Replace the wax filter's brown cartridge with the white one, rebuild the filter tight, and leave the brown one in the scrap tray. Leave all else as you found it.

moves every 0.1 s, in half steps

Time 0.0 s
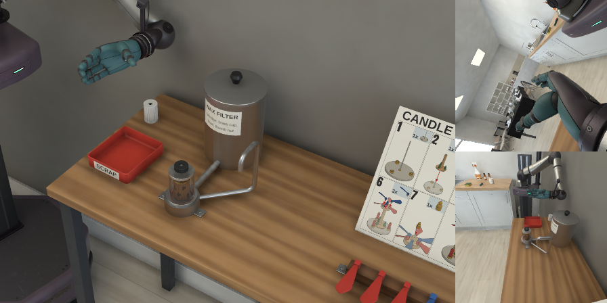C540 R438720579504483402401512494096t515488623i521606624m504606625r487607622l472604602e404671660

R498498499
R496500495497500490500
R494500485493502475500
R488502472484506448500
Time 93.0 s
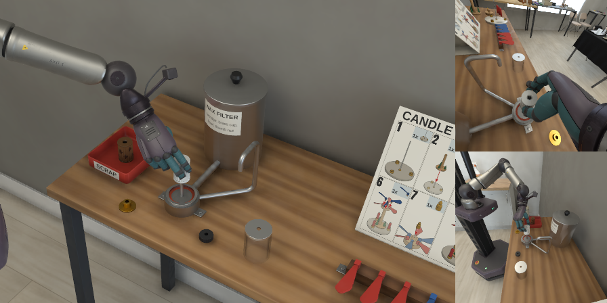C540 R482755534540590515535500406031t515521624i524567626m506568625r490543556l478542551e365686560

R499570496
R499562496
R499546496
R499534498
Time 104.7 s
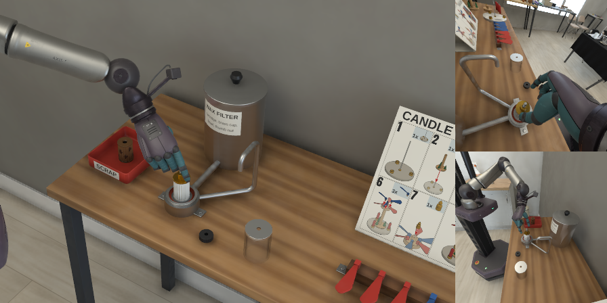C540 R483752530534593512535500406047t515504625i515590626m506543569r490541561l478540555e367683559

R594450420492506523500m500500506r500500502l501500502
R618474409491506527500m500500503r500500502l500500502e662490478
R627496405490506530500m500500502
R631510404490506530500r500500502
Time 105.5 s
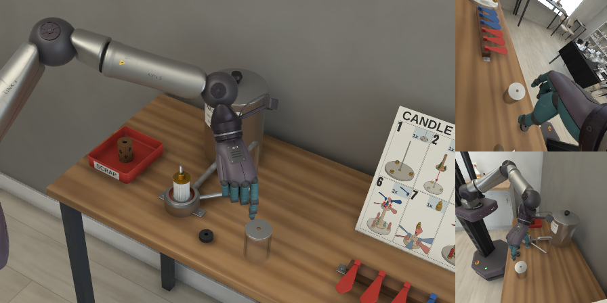C540 R519752502504600502528500404051t515501624i515592626m506543574r490541565l479540559e418685546

R561512450495502514500
R536508471l500499501
R517502485
hold
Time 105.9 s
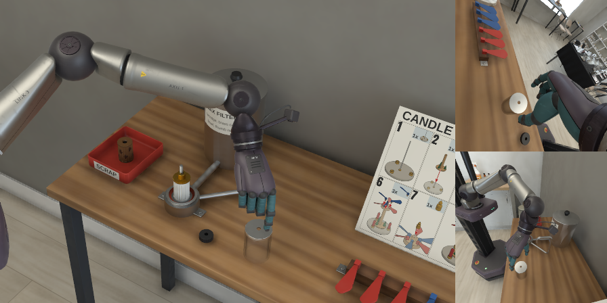C540 R525754498500600500528500404051t515501624i515592626m506543574r490540566l479539560e428689539

hold
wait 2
Rt500499500i501502500m500500504
Rt500495500i503507500m499504522
Rt500490500i506511500m498525543
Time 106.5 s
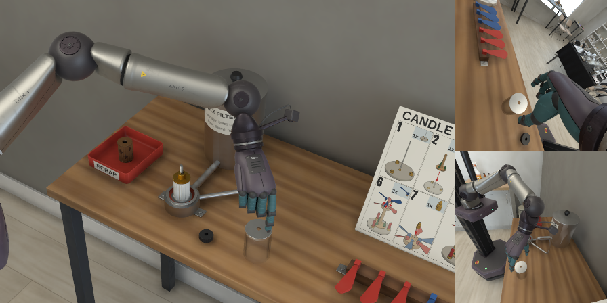C540 R525753498500600500528500404057t515498625i517597626m506544588r490540566l478539560e428689539

Rt500488499i507511499m499549544
Rm501557527
Rm502537508
Rm501519501
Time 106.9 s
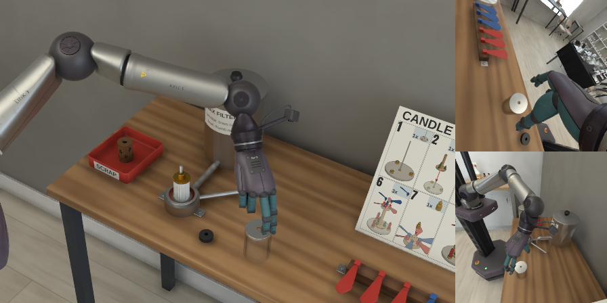C540 R525753498500600500528500404096t515488623i523604625m506601625r490540566l478539560e428689539

hold
hold
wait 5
R499502498t500502500i500499500m500499499
R498516499t500509501i500488500m500488499
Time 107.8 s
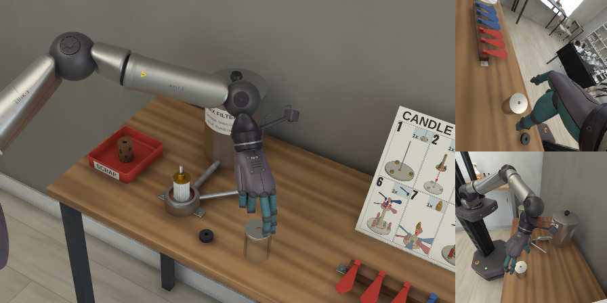C540 R525754498500600500528500404096t515490623i523602626m506605625r490540566l478539560e428689539

R498534499t500509501
R498558499t500508501m500489500
R498576501t500506500
R498582499t500507501i500499501l500500499e511548511
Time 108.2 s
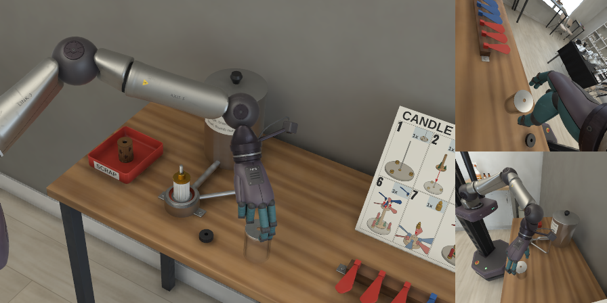C540 R525763498500600500528500404077t515500624i523592625m506592625r490540566l478539560e429692540

R499576498t500503500i501500500
R499560498
R498542499l501500500
R498524499
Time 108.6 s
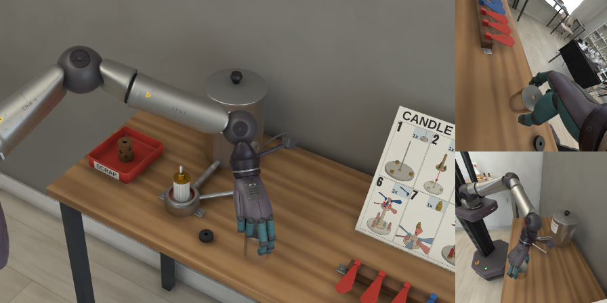C540 R525772498500600500528500404075t515502624i524592625m506592625r490540566l478539559e430698542

hold
R499504498
hold
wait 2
Rt500505500i500494500m500495500
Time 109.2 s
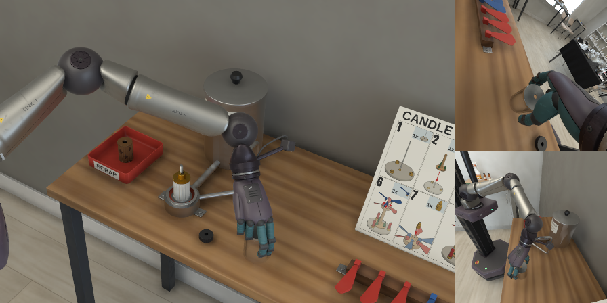C540 R525774498500600500528500404075t515502624i524592625m506592625r490540566l479539559e431699542

hold
Rt500505500i500494500m500495500
Rt500505500i500494500m501495500
Rt500505500i500494500m501495500
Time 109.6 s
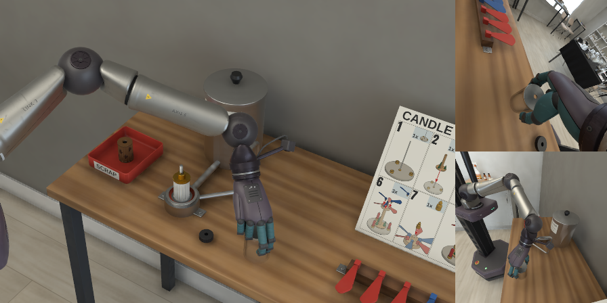C540 R525774498500600500528500404060t515509624i524583625m506585625r490540566l479539559e431699542

Rt500505500i500494500m500495500
R498498499t500505500i500495500m500495500
Rt499500500i499500500m500495500
Rm500499500
Rt500506500i499497500m500499500
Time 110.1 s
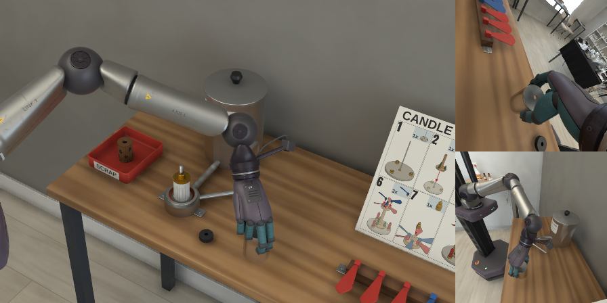C540 R525774498500600500528500404055t515510624i523581625m506581625r490540566l479539559e430699542

Rt501512499i500494500m500496499r500500497l500501498
Rt501516499i500492500m500494499l501500497
R499496498r500500497l501500497
R499482498t501516498i499491499m500492498r500500497l501500498
R498462499t501515498r500500497l500500498
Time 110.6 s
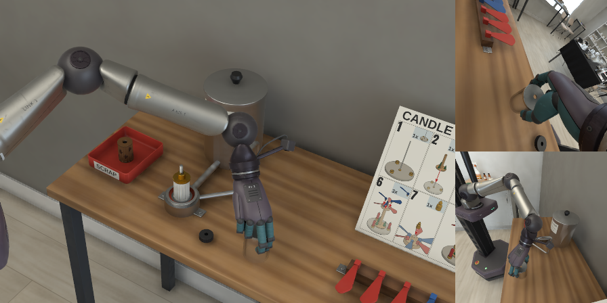C540 R525773498500600500528500404053t515513625i524580626m506580625r490540562l479539556e430699542

R493432504r500500497l500500498
R480408512500496500500r500500497l500500498
R459394530500492500500
R437394549500486500500r500501498l500501498
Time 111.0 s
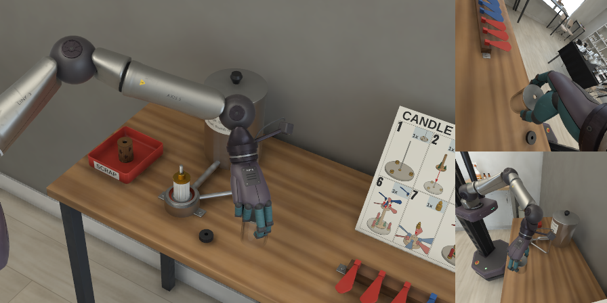C540 R523761500500600500529500404052t515512624i524579625m506580625r490540559l479539554e426691542

R417404567500480500500
R403418579500478500500e382434539
R395430585500476500500r500501499l500501499
R390442589500476500500
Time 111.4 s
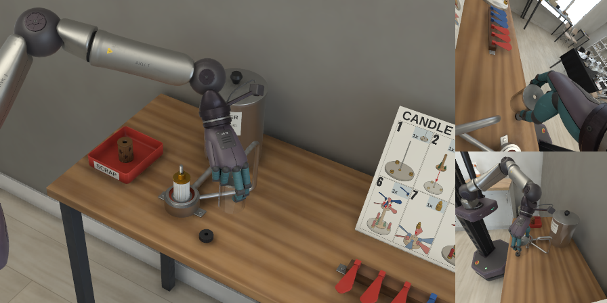C540 R509747512500600500540500408052t515512624i524579625m506580625r490541558l479540552e408680549

R388450589501474502500
R388456589501474502500m500493499r499501499l500501499
R392468588501476502500
R400484580500478500500
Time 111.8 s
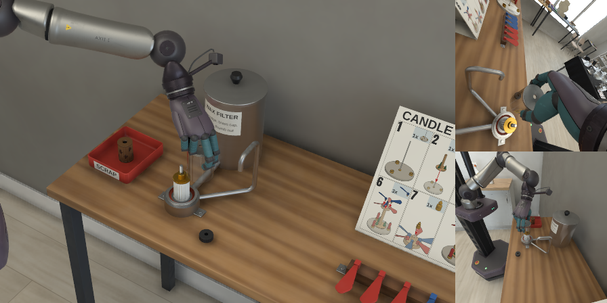C540 R491740527500600500553500415052t515512624i524579625m507580625r490542556l478542551e387671551

R427520558500484500500
R457550531e461518517
R482562511
R494556502
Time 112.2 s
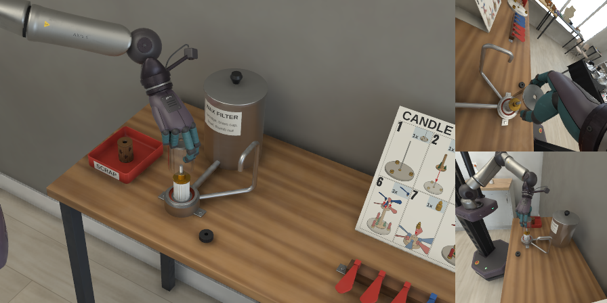C540 R482745535500600500559500419052t515512624i524579625m507580625r490542556l478542551e377672553

R498534499
hold
R499504496
hold
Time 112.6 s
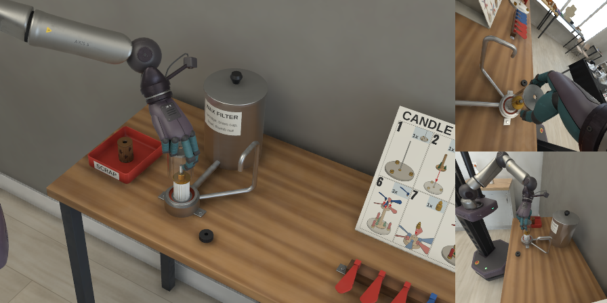C540 R482750535500600500559500419052t515512624i524579625m507580625r490542556l478542551e378674554

Rt502516498r500501499
hold
hold
hold
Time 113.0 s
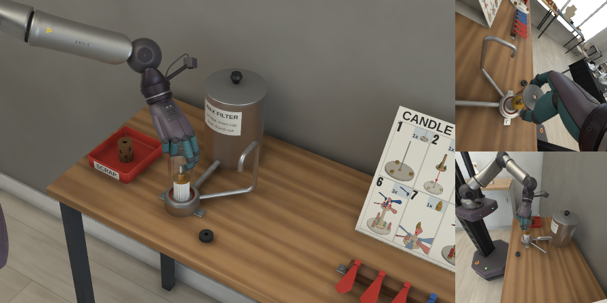C540 R482750535500600500559500419052t516512624i524579625m507580625r490543556l478542551e378674554

hold
R499514496502500499500
R500532494
R500552494503500497500
R500558494
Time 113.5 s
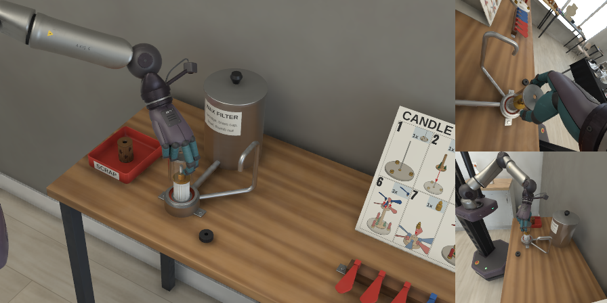C540 R482754535501600501559500419052t516512624i524579625m507580625r490543556l478542551e378675555

R499552496
R499542496500500500500
R499534498
R499528498
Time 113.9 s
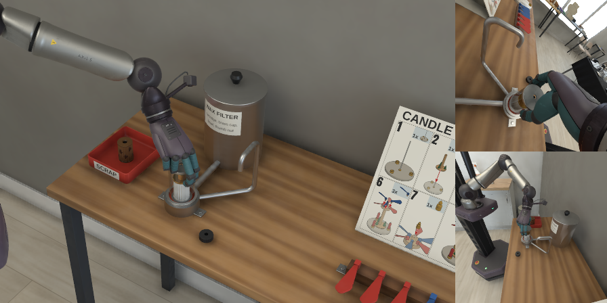C540 R482762534501600501559500419052t516512624i524579625m507580625r490543556l478542551e380679557

R499526498
R499522498
R499514496
hold
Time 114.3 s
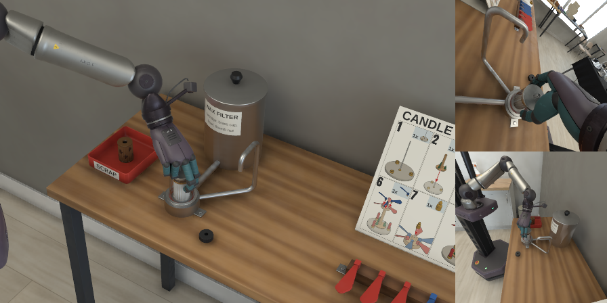C540 R482766535501600501559500419052t516512624i524579625m507580625r490543556l478542551e381681558

hold
hold
hold
R499500498
hold
R498500499
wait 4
R499502496500498500500t500508500i499496500m500497500
Rt500499500i500499500m500499500
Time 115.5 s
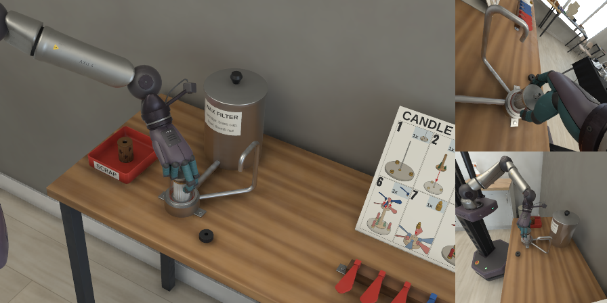C540 R482766535501600501559500419053t516512624i524579625m507580625r490543556l478542551e381681558

Rt500498500i500502500m500502500
R499498498500498500500t500496500i500504500m500504500
R499482498t500491500i500511500m500511500r500499502l500499501
R499458496t499490500i500511500m500511500r500498506l501497503
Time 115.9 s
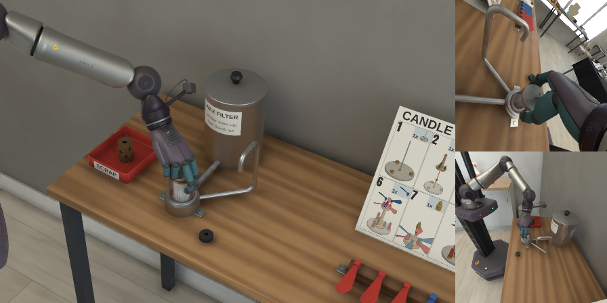C540 R482766535501600501560500420063t516507625i524585626m507585625r490543556l478542551e380680558

R499426488t499494500m500507500r500498506l500499504
R501406473500502500500t499499500i500502500r500497504l501499503
R507420434r500500504l501500506
R517454396e523460471
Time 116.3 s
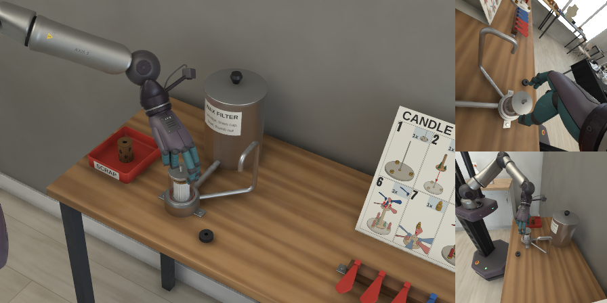C540 R482754531501600501560500420075t515501625i524592626m507592625r490539562l479540556e379674554

R532506375501500502500r500501503e556480478
R549548378499498502500r500500502l500500501e585502485
R561580406
R565592434
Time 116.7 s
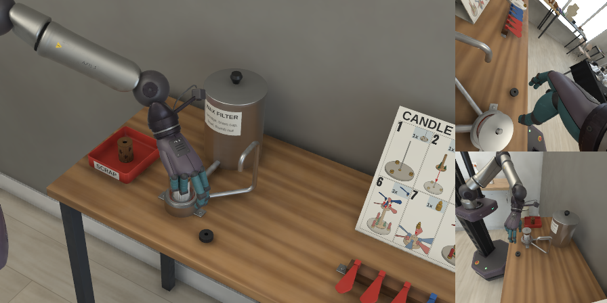C540 R489758513500600500560500420075t515502625i524592626m507592625r490540566l479539559e390672551

R554582462
R539564477
R523538487
hold
